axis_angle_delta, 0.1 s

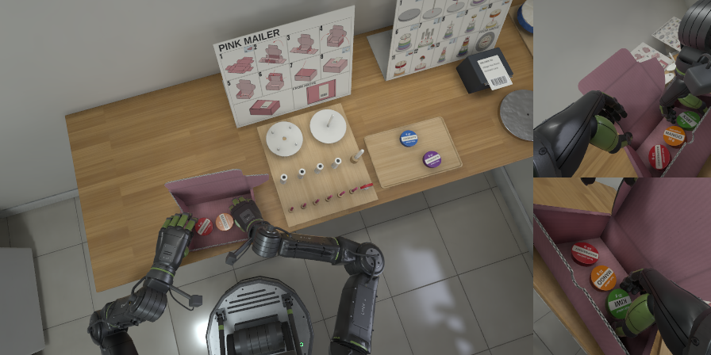R 491 -65 17, 0 1 -100, 92 40 1, 67, tips 13 6 124, 21 87 125, 4 87 125, -12 89 122, -27 90 109. L 482 71 156, 45 -23 -86, -77 38 -51, 30, tips 15 -25 124, 21 -69 125, 4 -71 125, -13 -69 122, -28 -71 109. Base. Camera 376 -121 1050, 22 -4 -97, -21 -98 0

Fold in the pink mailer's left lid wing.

right position: -0.1 -0.1 -1.1; rotation: -0.55 0.59 -0.59 0.1; gripper: 6.6; thumb: 0.2 0.2 0.1; index: 0.0 0.0 0.0; middle: 0.0 0.1 0.1; ring: 0.0 0.0 0.0; little: 0.0 0.0 0.0
left position: -0.4 -0.6 2.7; rotation: 0.35 0.73 0.59 7.7; gripper: 3.7; thumb: 0.0 0.5 0.0; index: 0.0 -0.5 0.0; middle: 0.0 -0.3 0.0; ring: 0.0 -0.6 0.0; little: 0.0 -0.5 0.0
base: 0.0 0.0 0.0
